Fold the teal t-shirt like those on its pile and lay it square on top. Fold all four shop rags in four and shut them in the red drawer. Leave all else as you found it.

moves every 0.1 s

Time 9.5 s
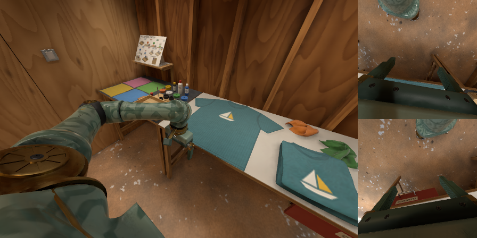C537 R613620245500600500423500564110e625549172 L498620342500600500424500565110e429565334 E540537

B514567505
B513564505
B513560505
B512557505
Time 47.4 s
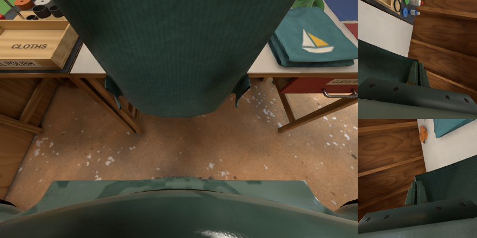C566 R554492325500537593501593463003e618506269 L437493325500537593500407537003e375510265 E500566

R500519523498500500500 L500519522498500500500
R500519524498500500500 L500519522498500500500
R500520523498500500500 L500520522498500500500
R501522520 L500522520
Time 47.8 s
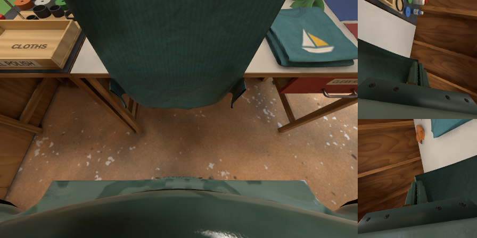C566 R554502336499541591500591459003e618512273 L436502336500540592500408540003e376515269 E500566

R501524517 L500524517
R500526516 L500526515500500500500
R500526516 L500526515
R500526516 L500526515
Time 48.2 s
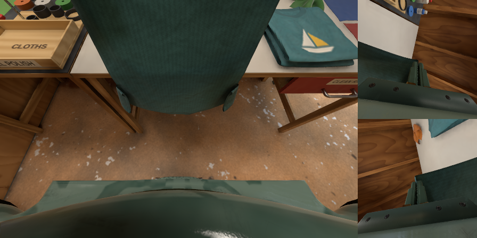C566 R554513344499541591500591459003e618520276 L437513343500541591500409541003e375522271 E500566

R500526515 L500526515500500500500
R500526515500501500500 L500526515
R500526515 L500526516
R500526516499500500500 L500526516
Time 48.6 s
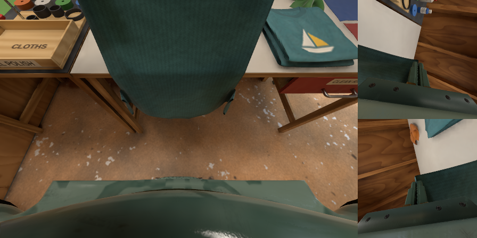C566 R554524350500541591500591459003e618526277 L437524350500541591500409541003e376528272 E500566

R500526516 L500526515
R500526516 L500526515
R500526515 L500526515499500500500
R501526516 L500525515
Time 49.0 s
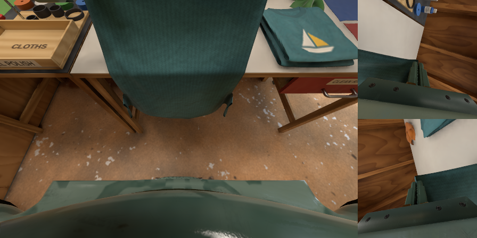C566 R554535357500542591500591458003e617533279 L436536357499542591500409542003e376534274 E500566

R501526516 L501525515
R500526516 L500526516
R500524514 L500525515
R500515509 L500515509
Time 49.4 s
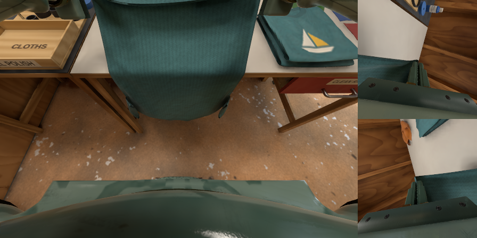C566 R554545363500542591500591458003e616539280 L436545363499542591500409542003e378539275 E500566

hold
hold
hold
hold
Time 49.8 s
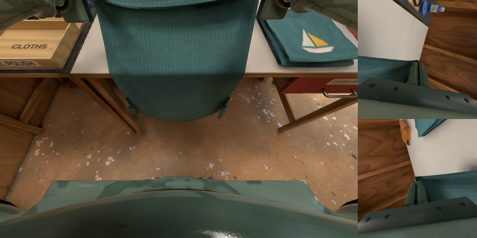C566 R554548365500542591500591458003e616540280 L436548364499542591500409542003e378540276 E500566

hold
R500498499
L499498499
R500498499
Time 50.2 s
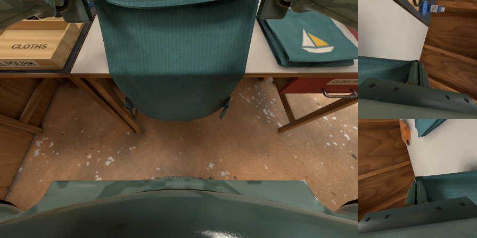C566 R554548365500542591500591458003e616540280 L436548364499542591500409542003e378540276 E500566

hold
hold
hold
E500497
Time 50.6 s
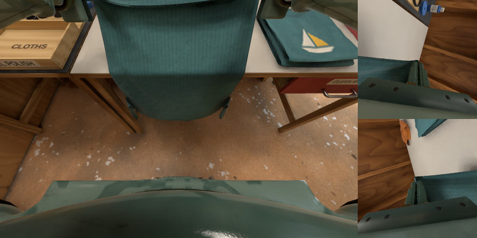C566 R554547365500542591500591458003e616540280 L436548364499542591500409542003e378540275 E500566

E500481
E500454
E500427
E500415
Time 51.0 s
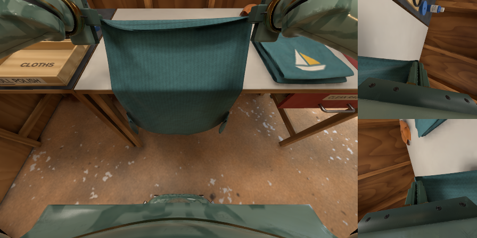C560 R554549363500542591500591458003e616542279 L436550363499542591500409542003e378542274 E500560

E500426
hold
hold
hold
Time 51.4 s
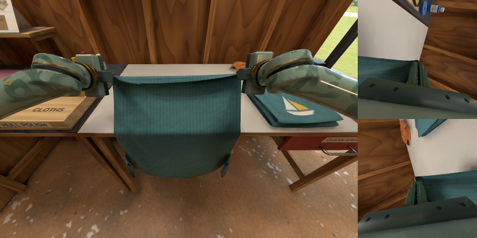C543 R554556360500542591500591458003e616548275 L436556360499542591500409542003e378548271 E500543

hold
hold
hold
hold
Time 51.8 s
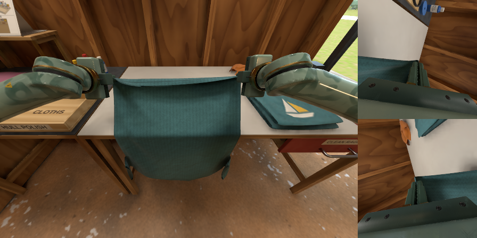C543 R554556360500542591500591458003e616548275 L436556360499542591500409542003e378548271 E500543

hold
hold
B502500500
B503500500
B505500500
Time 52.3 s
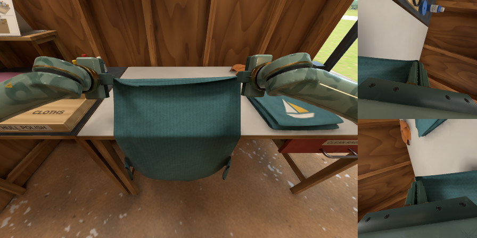C543 R554556360500542591500591458003e616548275 L436556360499542591500409542003e378548271 E500543

B506500500
B508500500
B510500500
B511500500
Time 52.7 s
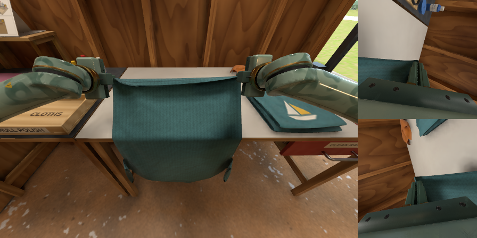C543 R554556360500542591500591458003e616548276 L436556360499542591500409542003e378548271 E500543

B512500500
B513500501
L500499499 B515500501
B516500500
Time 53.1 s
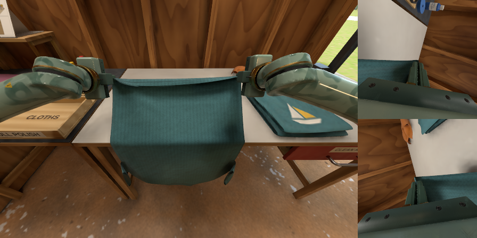C543 R554556360500542591500591458003e616548275 L436556360499542591500409542003e378548270 E500543

B517500500
B518500500
B520500500
B521500500
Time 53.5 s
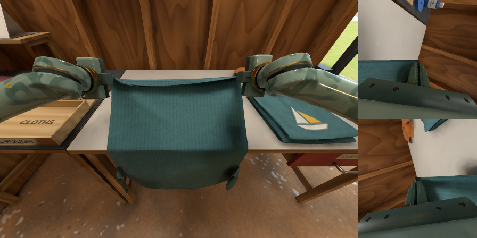C543 R554556360500542591500591458003e616548274 L436556360499542591500409542003e378548270 E500543

B521500501
B521500501
B522500500
B523500500
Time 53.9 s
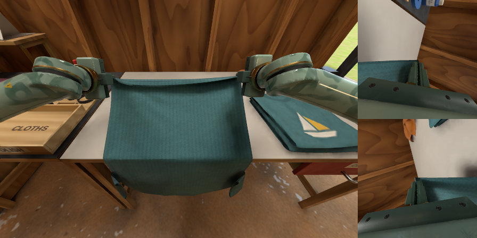C543 R554556360500542591500591458003e616548274 L436556360499542591500409542003e378549269 E500543

B523500500
B523501500
B524501500
B524500501
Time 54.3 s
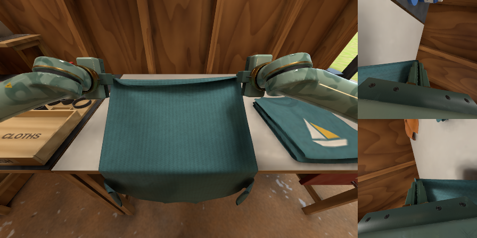C543 R554556360500542591500591458003e616548274 L436556360499542591500409542003e378548269 E500543

B524500501
B523500500
R500499499 B523500500
B523500500
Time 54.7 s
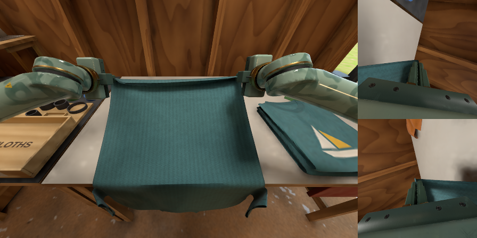C543 R554556360500542591500591458003e616548274 L436556360499542591500409542003e378548270 E500543

B522500500
B521500500
B521500501
B521500501
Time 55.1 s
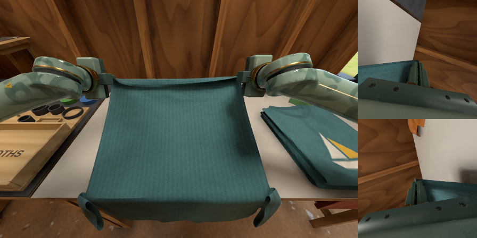C543 R554556360500542591500591458003e616548275 L436556360499542591500409542003e378548271 E500543

B520500500
B518500500
B517500500
B516500500
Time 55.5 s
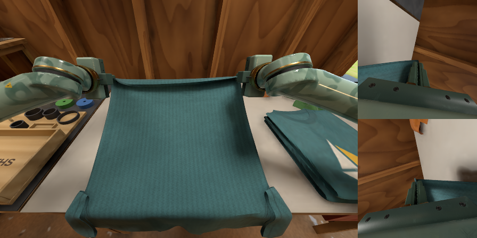C543 R554556360500542591500591458003e616548275 L436556360499542591500409542003e378549270 E500543

B516500500
B514500500
B513500501
B511500500
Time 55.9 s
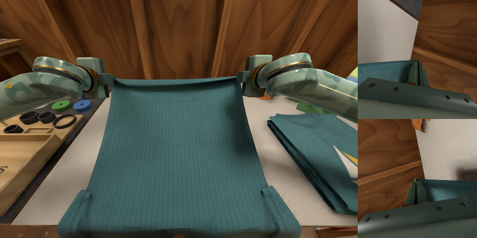C543 R554556360500542591500591458003e616548275 L436556360499542591500409542003e378549270 E500543

B510500500
B508500500
B507500500
B505500500
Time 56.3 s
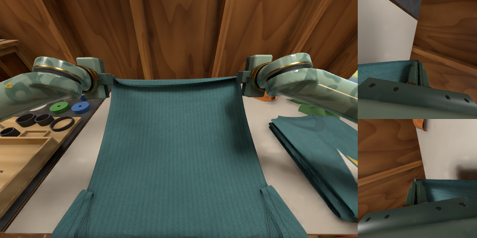C543 R554556360500542591500591458003e616548275 L436556359499542591500409542003e378548271 E500543

B504500500
hold
hold
hold
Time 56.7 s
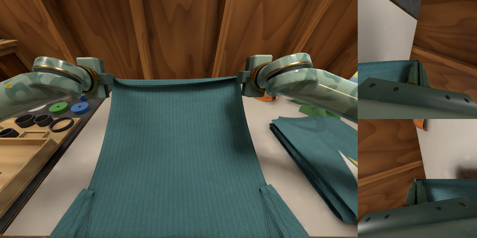C543 R554556360500542591500591458003e616548275 L436556360499542591500409542003e378548271 E500543

hold
hold
hold
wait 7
B502500500
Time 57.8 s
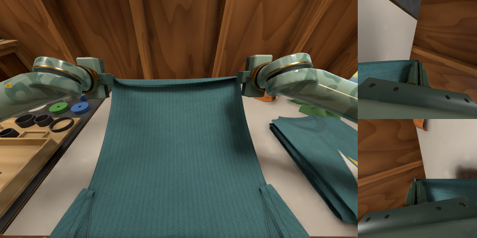C543 R554556360500542591500591458003e616548275 L436556360499542591500409542003e378548271 E500543

B506501499
B511502499
B515502499
B516502499
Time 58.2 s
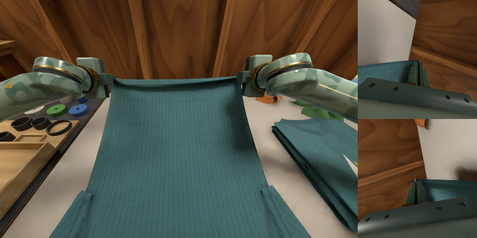C543 R554556360500542591500591458003e616548274 L436556359499542591500409542003e378548270 E500543

B514502499
B510501499
hold
hold
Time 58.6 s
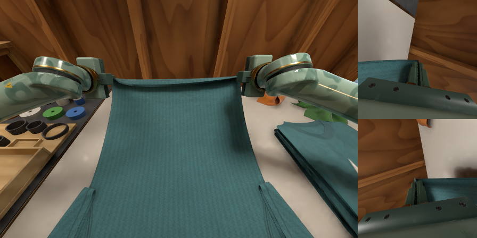C543 R554556360500542591500591458003e616548275 L436556359499542591500409542003e378548270 E500543

hold
hold
hold
hold
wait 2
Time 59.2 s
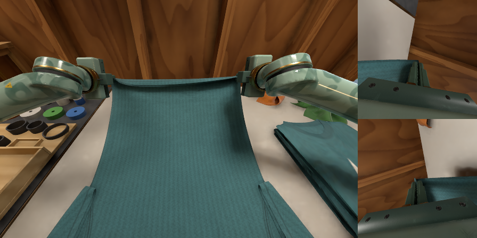C543 R554556360500542591500591458003e616548275 L436556360499542591500409542003e378548271 E500543

hold
R501508508 L501508508
R502517516499500500500 L501517516499500500500
R502523521498500500500 L501523521498500500500
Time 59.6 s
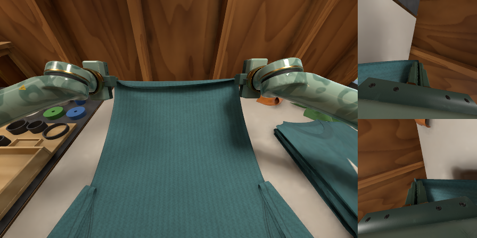C543 R555561364500543590500590457003e615550276 L436561364499543590500410543003e379550272 E500543

R502521520 L501521520
R502520519499500500500 L501520519499500500500
R503520519 L502521520
R502521520499500500500 L502521520499500500500
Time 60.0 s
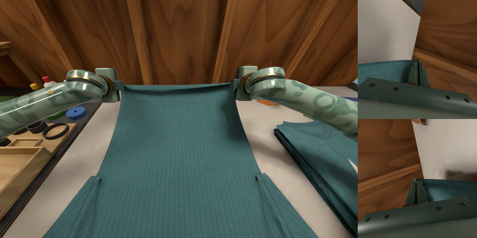C543 R556570373499545589500589455003e612554278 L437570373500545589500411545003e383554276 E500543

R502521520499500500500 L502521520498500500500
R502521519498500500500 L501520520
R503521519 L501520520499501500500
R501516521499500500500 L501516521499501500500
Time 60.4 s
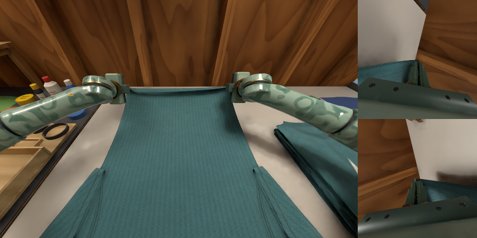C543 R556578380499547588500588453003e608557281 L438578380500547588500412547003e388557279 E500543

R500511522499500500500 L500512522498500500500
R500509522498501500500 L499509522
R500509523498501500500 L500509522498500500500
R500509523498500500500 L500509523498500500500
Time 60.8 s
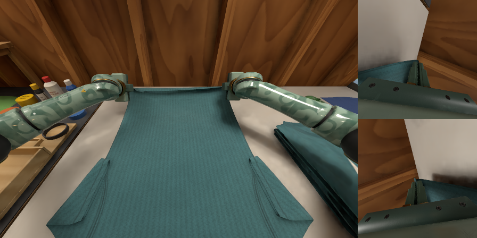C543 R556583392500550587500587450003e601558286 L438583391500549587500413549003e394558284 E500543

R500509523 L500510523498500500500
R501509523498500500500e481496512 L500510523
R500509523e479495512 L500510523498500500500
R500509523498500500500 L500510524
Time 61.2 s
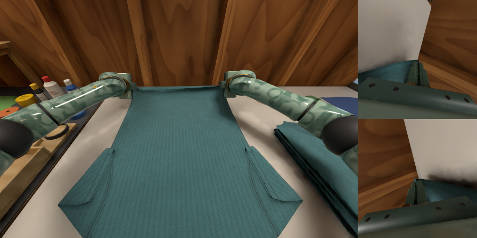C543 R556588401500552586500586448003e593557291 L438588401501552585500415552003e403558289 E500543

R500509521 L500508522498500501500
R500505513499500500500 L500505513
hold
hold
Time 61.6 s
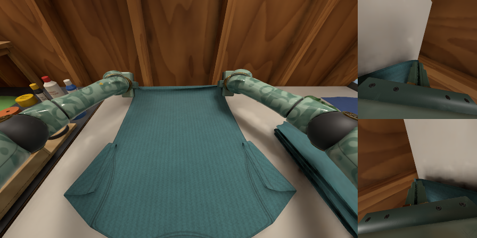C543 R556589406500553585500585447003e586556294 L438590406500553585500415553003e410558293 E500543

hold
hold
hold
hold
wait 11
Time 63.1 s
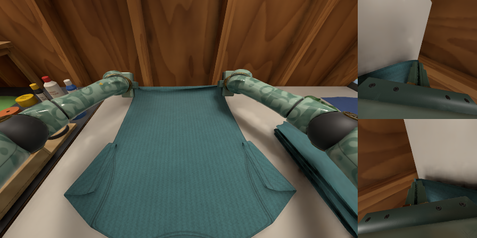C543 R556590406500553585500585447003e586557294 L438590406500553585500415553003e410558293 E500543

R501502499496500500500 L499502499496499500500
R501504499493500500500 L499504499493499500500
R501504499491500500500 L499504499491500500500
R501504499491500500500 L498504499491500500500
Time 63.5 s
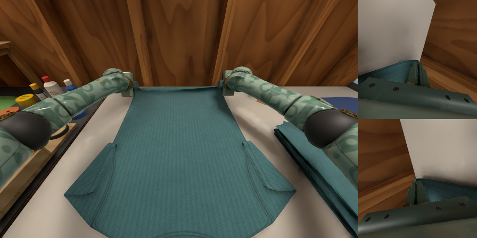C543 R557591406500560580500580440003e584555295 L437591406500560580500420560003e412556294 E500543

R502504499491500500500 L498504499491500500500
R502505498490501499500 L498505499491500500500
R501504498490501499500 L498504499491500501500
R501504498492500500500 L498504499491500501500
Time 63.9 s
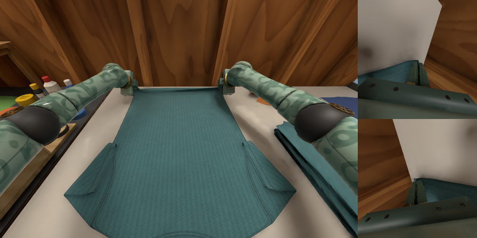C543 R557593406500570571500571430003e577553297 L436593406500570572500428570003e418554296 E500543

R501502498495500500500
L500500499498499500500
R500499499
hold
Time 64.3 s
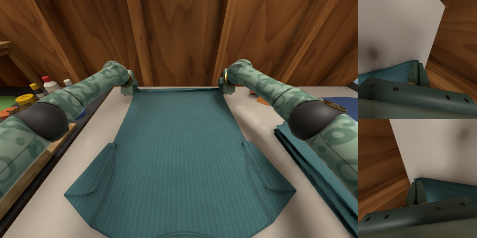C543 R557594406500573568500568427003e574552298 L436594406500573568500432573003e422553297 E500543

hold
hold
R499498502501500500510 L500498501501500500510
R499496504502500500519 L501496504502500500519
R498495505502500500500 L502496505503500500500
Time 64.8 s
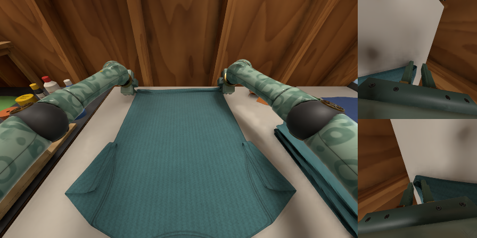C543 R557594407500572569500569428022e573552298 L436594406500572569500431572022e423553297 E500543

R499495506503500500500 L503496506503500500500
R498497509505500500500 L503498508505501500500
R498499511508500500500 L502498511507500500500
R498500512509500500500 L501500513509500500500
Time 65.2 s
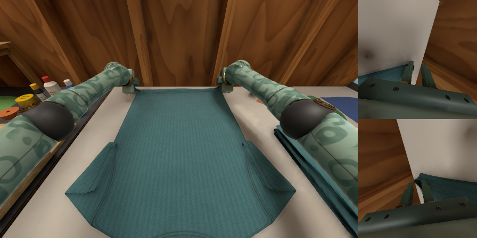C543 R557593410500567574500574433022e570552299 L437593410500568574500426568022e426553298 E500543

R498500513509500500503 L503500514509500500503
R497500514509500501500 L503500514509500500500
R498500512509500500500e468500501 L502500512509500500500e530499502
R500500506e477499500 Le520499501
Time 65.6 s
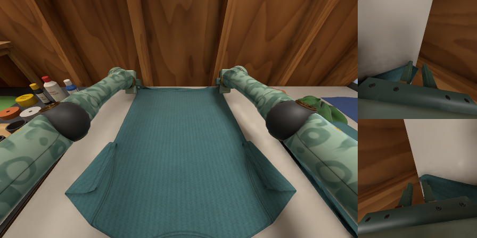C543 R556593416500558582500582442025e560553299 L438593416500558582500418558025e436554299 E500543

hold
hold
R500499500
hold
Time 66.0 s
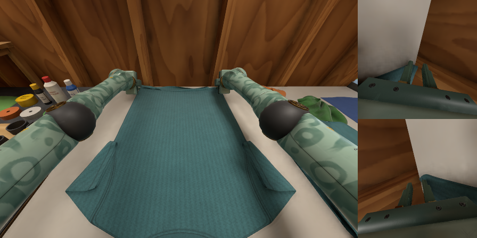C543 R556593416500556583500583444025e558553299 L438593416500556583500417556025e438554299 E500543

hold
hold
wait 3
R507497500501500500503 L493497500501500500503
R515495501501500500505e505497500 L486494500501500500506
